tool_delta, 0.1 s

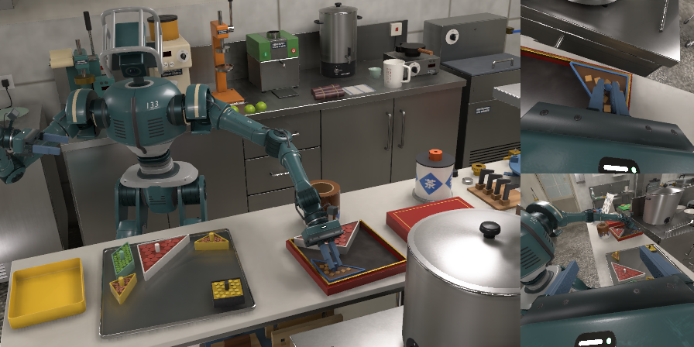R -638 623 1585, 97 24 9, 11 -10 -99, 110. L 160 951 1373, 30 67 -68, -92 0 -40, 13. Base. Camera 1008, -2 43 90, 100 6 0

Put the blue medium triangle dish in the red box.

R500500500 L499500501500500500487
